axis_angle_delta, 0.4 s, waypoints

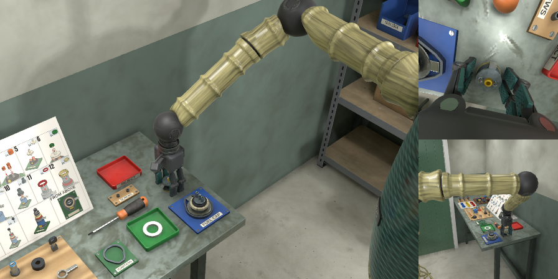R 742 -361 17, -1 -1 -100, 81 -58 0, 59. Camera 411 780 1201, 14 -75 -64, -98 -22 4

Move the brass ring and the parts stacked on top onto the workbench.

position: 0.0 0.0 1.7; rotation: 0.76 -0.65 -0.04 0.3; gripper: 7.1
